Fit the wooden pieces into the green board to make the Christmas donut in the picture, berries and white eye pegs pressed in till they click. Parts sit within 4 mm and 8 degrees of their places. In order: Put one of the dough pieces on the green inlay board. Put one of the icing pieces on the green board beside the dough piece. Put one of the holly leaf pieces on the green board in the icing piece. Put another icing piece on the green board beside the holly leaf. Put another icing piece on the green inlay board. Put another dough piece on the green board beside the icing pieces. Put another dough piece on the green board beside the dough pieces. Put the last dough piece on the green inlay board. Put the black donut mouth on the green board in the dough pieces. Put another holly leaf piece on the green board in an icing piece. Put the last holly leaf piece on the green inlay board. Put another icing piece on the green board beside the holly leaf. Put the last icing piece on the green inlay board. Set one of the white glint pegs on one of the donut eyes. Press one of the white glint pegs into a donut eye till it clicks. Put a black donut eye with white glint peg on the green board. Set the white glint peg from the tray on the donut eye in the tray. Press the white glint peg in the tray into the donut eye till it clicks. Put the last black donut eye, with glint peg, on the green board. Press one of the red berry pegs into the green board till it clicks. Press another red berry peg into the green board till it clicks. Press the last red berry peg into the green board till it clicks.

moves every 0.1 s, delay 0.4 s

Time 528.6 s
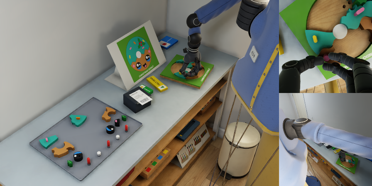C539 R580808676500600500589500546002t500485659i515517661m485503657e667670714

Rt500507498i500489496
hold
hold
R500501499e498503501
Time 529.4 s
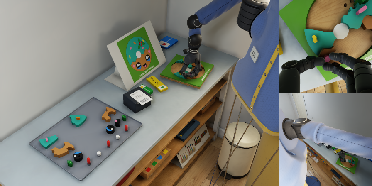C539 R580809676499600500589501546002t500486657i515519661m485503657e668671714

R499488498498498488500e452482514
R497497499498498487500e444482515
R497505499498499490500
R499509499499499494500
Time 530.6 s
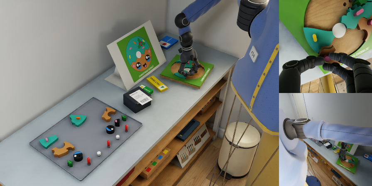C539 R580806676519598496586485549001t500487658i515518662m485503657e645663719

hold
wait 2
Rt500507495i500490496
hold
hold
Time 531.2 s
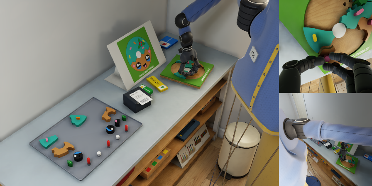C539 R580806676519598496586485549001t500487658i515518662m485503657e645663719

R499491498e494489501
R497483497e491482501
R490476493
R481473489
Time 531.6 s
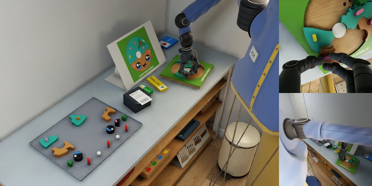C539 R580806676519598496586485549001t500487658i515518662m485503657e645663719

R468474484
R457478478e450494503
R447484473e437499503
R443489471e434508499
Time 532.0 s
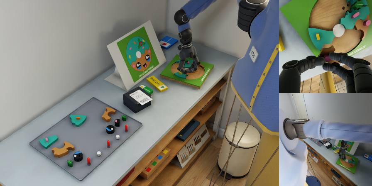C539 R576797673518598497586486549001t500487658i515518662m485503657e642658720

R440493470e432513497
R441496470e432511493
R441498469
R442498469
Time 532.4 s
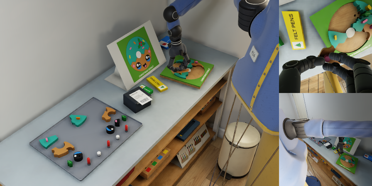C539 R555790664519598497586485549001t500487658i515518662m485503657e618658721

R443498470
R443499471
R447499473e445504480
R453498475e452501480
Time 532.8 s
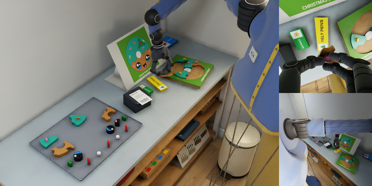C539 R530790651519598497586485549001t500487658i515518662m485503657e589662717

R454497476e455499479
R451499475e452501475
R444498472e448502470
R441499470e447503466
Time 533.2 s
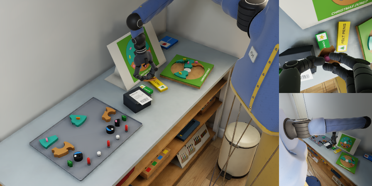C539 R507790640519598496586485549001t500487658i515518662m485503657e565664708

R442498470e449504464
R442498470e452503462
R442499469e452499458
R443501469e449488452
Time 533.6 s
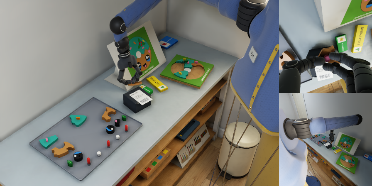C539 R484790629520598496586485549001t500487658i515518662m485503657e544665696

R442504470e451492449
R443510472e456504448
R448518474e462512448
R455526477
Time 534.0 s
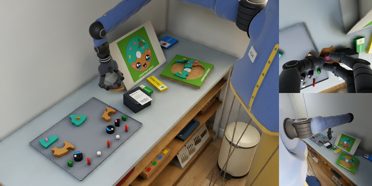C539 R459790617520598496586484549001t500487658i515518662m485503657e522663678

R467533483
R481535489
R490531494
R498524498
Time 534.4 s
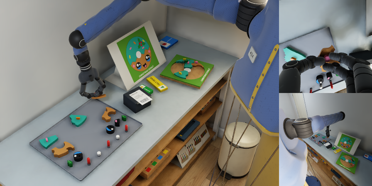C539 R436798606520598496586484549001t500487658i515518662m485503657e505666656

R501516500
R502510501
R502506500
R502503499
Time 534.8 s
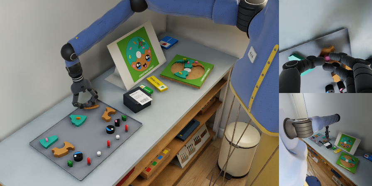C539 R429811603520598496586484549001t500487658i515518662m485503657e500674646

hold
hold
Rt500504497i500493497
Rt500501499i500498499
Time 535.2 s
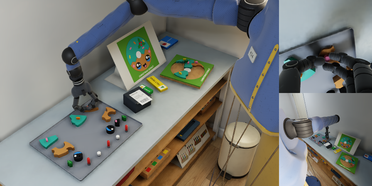C539 R429814603519598497586485549001t500487658i515519662m485503657e500676645

Rt500499500i500501500m500501500
Rt500497500i500503500m500503500
Rt500496500i500504500m500504500
Rt500494500i500506500m500508500
Rt500490502i500510500m500516502
Rt500489503i500510500m500516503
Rt500490503i500506499
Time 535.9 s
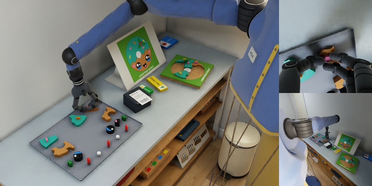C539 R429815603519598497586485549005t500485658i515520661m485505657e500676645

Rt500492502i500500499
R501498499i500496500
R501494499t500495502i500493500
R501488499t500502501i500495500m500499501
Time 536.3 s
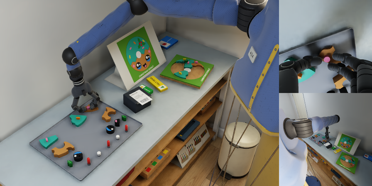C539 R429814603518598497586486549026t500477658i515530661m485520659e500676646

R502483499501499502500t500506500i500494500
R504482500501499505500t500504499i500499499m500499500
R505488500501498509500i500499500m500499500
R505494500501497511500t500500499i500499499m500498499
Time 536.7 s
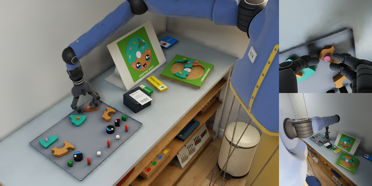C539 R429813603519598496586485549029t500471659i515525660m485522660e501675646

R504497499501497511500t500503499i500496499m500496499
R503498498501498508500t500499500i500499500m500499500
Rt500502499i500498499m500498499
R501498498500500502500t500501501i500500501m500502501
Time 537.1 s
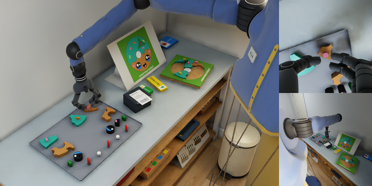C539 R430808603508600499586494551023t500476658i515523660m485521660e505671655

R501498499500500501500
hold
Rm500501500
hold
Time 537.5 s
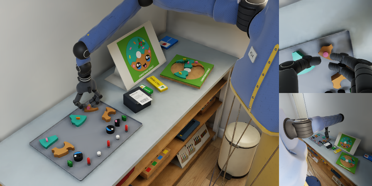C539 R430808603500600500585500553020t500477658i515520659m485519659e508670659

R502497499
hold
R502497499
hold
hold
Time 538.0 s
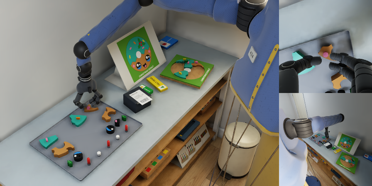C539 R431808603500600500585500553020t500478659i515521660m485521660e508670660

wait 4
R501502500500497500500
R501505500500494500500
R501506499500494500500
R501506499500496500500
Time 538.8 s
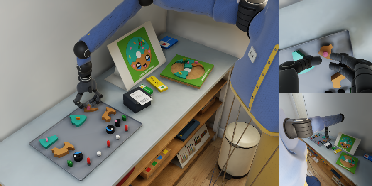C539 R431808603500600500585500553020t500478659i515521660m485521660e508670660

R501506499500498500500
R501507500
R501506500
R502506500
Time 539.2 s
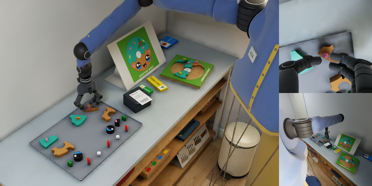C539 R431811603500600500581500559020t500478659i515521660m485521660e508671659

hold
hold
hold
R501498499t500505500i500495500m500495500
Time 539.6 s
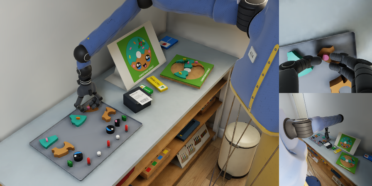C539 R431814603500600500580500559020t500478659i515521660m485521660e507673658

hold
Rt500505500i500495500m500495500
Rt500504500i500495500m500495500
Rt500498500i500500499m500495500
Rt500498499i500500499m500495500
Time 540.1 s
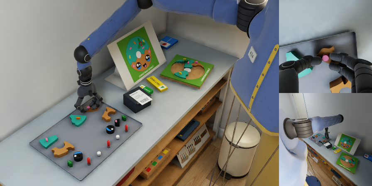C539 R431814603500600500580500559016t500480659i515519660m485519660e507673658

Rm500495500
Rm500495500
Rt500503499i500498499m500499499
Rt500506498i500496498m500498498
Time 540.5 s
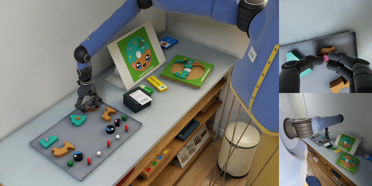C539 R431814603500600500580500559010t500482659i515517661m485513660e507673658

Rt500508496i500494497m500497497
Rt500507497i500493498
R501496499i500493497m500497498
R501494499i500492497
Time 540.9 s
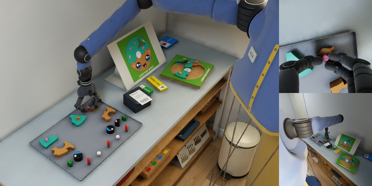C539 R431815603500600500580500559008t500482658i515516660m485508660e507673658

R501490499t500506497i500491496m500498500e498495498
R502487500
R502485499t500506497
R501485500
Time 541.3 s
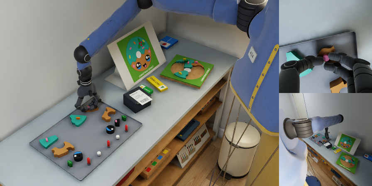C539 R431814603500600500580500559004t500484658i515517660m485505657e507673658

R500488499
R501494499
hold
hold
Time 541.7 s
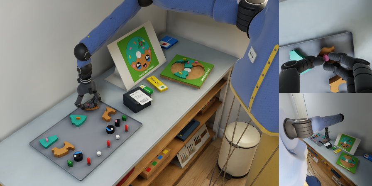C539 R431809603500600500580500559004t500484658i515517661m485504657e508669659

hold
R502490500
R504482501
R510474504
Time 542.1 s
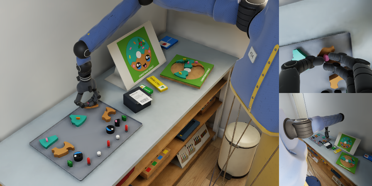C539 R431808603500600500580500559003t500484658i515517661m485504657e508669659

R518470508t500507497i500490495m500499500
R530470514
R542473520
R552479525500501499500e535491540
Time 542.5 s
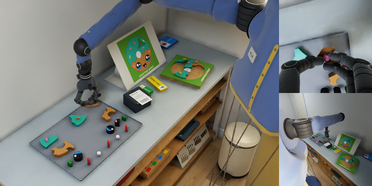C539 R432802604500600500580500559003t500484658i515517661m485504657e510666663

R556486526500502499500e539494540
R558492527500502499500e541497539
R561496528500502499500e544501539
R560497528e546501537
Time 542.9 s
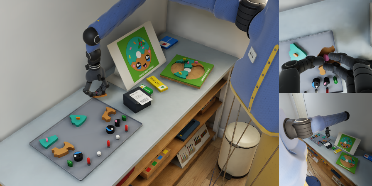C539 R448791612500600500581501559003t500485659i515517661m485503657e522661678

R559498528500501499500
R560499529500502499500
R560499529
R561499529500501499500
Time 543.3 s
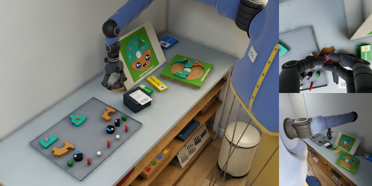C539 R472789623499600500582501557003t500485659i515517661m485503657e541660694

R560498528500501499500
R559499527500502499500
R560499528
R558499527500501499500
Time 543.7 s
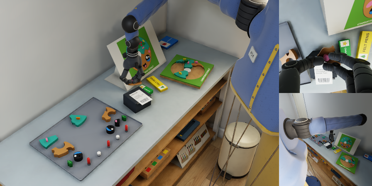C539 R498789636499600500583501555003t500485659i515517661m485503657e566662708

R560499528500502499500e573504515
R559498528e575505511
R559499527500501500500e578503507
R560500528501502500500e580501503
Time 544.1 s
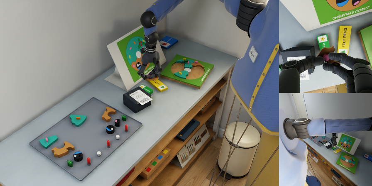C539 R522789647500600499584500554003t500485659i515517661m485503657e593663718

R560501528e581500498
R559504528500502499500e579497494
R557508527e574495490
R552514524e566497488
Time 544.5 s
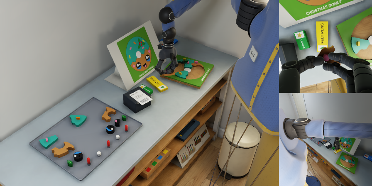C539 R547789659499600500586501551003t500485659i515517661m485503657e626664721

R545519520500501500500e554498487
R531523515t500506497i500488494e535500491
R521525510e518504494
R510521504e505506498
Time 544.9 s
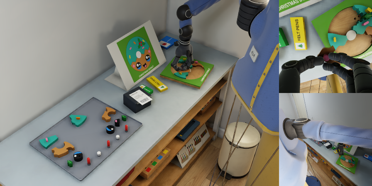C539 R571793671500600499587500550003t500485659i515517661m485503657e657663717

R504515502e501507499
R500507499
hold
hold
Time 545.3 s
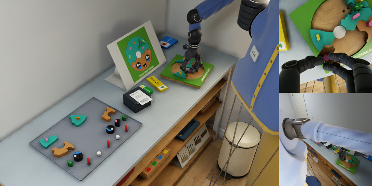C539 R581803675500600499587500549003t500485659i515517661m485503657e667664714

hold
hold
hold
R498499499
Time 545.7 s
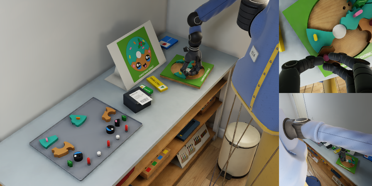C539 R581806676500600499587500549003t500485659i515517661m485503657e667665714

hold
R498499499
hold
hold
hold
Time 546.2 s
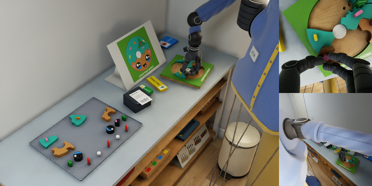C539 R581806676500600499587500549003t500485659i515517661m485503657e666665714

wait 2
R501503499
R502506498
R501507499
R500506499
hold
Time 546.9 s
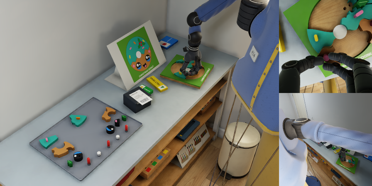C539 R581806676500600499587500549003t500485659i515517661m485503657e666665715

hold
hold
hold
R499500500
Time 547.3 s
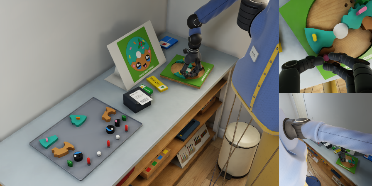C539 R581809675500600499587500549003t500485659i515517661m485503657e664665715

R498501500
R498502499
R499502499e499504500
Re501505499
R500500499
